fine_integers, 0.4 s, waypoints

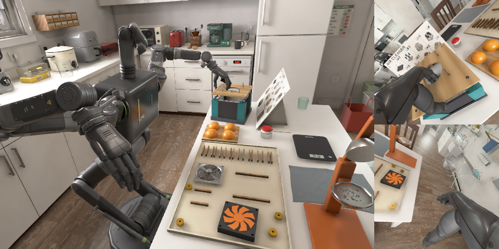R 274 -455 1068, 0 0 -100, 94 -35 0, 96, tips 15 -12 123, 21 106 124, 4 106 125, -13 107 122, -28 104 102. L 327 576 938, 2 0 -100, -99 11 -2, 54, tips 15 -12 125, 24 -81 126, 6 -81 125, -10 -43 56, -22 -42 51. Base. Camera 600 -840 1452, -31 83 -47, 95 32 -6
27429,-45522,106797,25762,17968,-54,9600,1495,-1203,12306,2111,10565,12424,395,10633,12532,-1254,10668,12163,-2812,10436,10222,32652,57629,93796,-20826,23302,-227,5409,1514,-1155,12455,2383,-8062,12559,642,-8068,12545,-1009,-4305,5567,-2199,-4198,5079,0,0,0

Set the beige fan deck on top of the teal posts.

27433,-45509,106803,25770,17973,-54,9600,1492,-1200,12307,2112,10562,12425,393,10631,12533,-1256,10666,12164,-2813,10435,10224,32749,57595,92932,-20764,23246,-50,3962,1701,-4108,11872,2253,-6570,12358,599,-6470,12145,-1022,-4333,5554,-2126,-4111,5162,-5,13,3
